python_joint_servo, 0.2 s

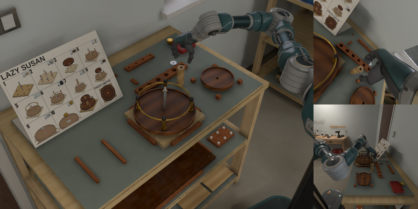R joints 96 124 -82 123 -120 88 -117, 246 -584 186, -3 0 -100, 38 -92 -1, 46, tips 15 16 125, 23 77 125, 6 78 126, -10 41 66, -21 39 60. Torso joints 648. Base. Camera 877 399 1066, -33 -63 -70, -89 46 0
arm.servo_j([1.682, 2.163, -1.429, 2.144, -2.090, 1.542, -2.049])
arm.gripper.move(0.046)
arm.move_thumb(0.015, 0.016, 0.125)
arm.move_index(0.023, 0.077, 0.125)
arm.move_middle(0.006, 0.078, 0.126)
arm.move_ring(-0.010, 0.041, 0.066)
arm.move_little(-0.021, 0.039, 0.060)
torso.move(0.648)
base.move(0.000, 0.000, 0.000)

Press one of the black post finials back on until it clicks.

arm.servo_j([1.681, 2.161, -1.428, 2.146, -2.091, 1.545, -2.047])
arm.move_thumb(0.015, 0.015, 0.125)
base.move(0.011, 0.045, 0.000)
